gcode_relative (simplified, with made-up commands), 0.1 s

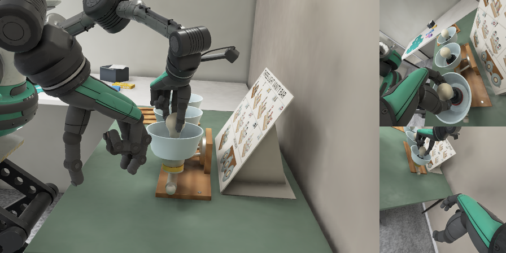R 424 -441 232, 1 -1 -100, 74 67 0, 62, tips 14 8 124, 23 85 125, 6 85 126, -10 40 66, -22 39 60. L 499 -43 180, -1 0 -100, 36 -93 0, 38, tips 16 -19 125, 24 -71 126, 6 -71 125, -10 -40 66, -21 -39 60. Base. Camera 533 -945 457, 0 95 -30, 100 2 6

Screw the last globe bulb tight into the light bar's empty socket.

T1 G91 G1 X0.0 Y0.0 Z0.0 A0.0 B0.0 C0.0 S61.8
T2 G91 G1 X0.0 Y0.0 Z0.0 A0.0 B0.2 C-1.9 S35.1
T2 M100 (thumb) 0.0 -2.3 -0.5
T2 M100 (index) -0.4 2.0 -0.4
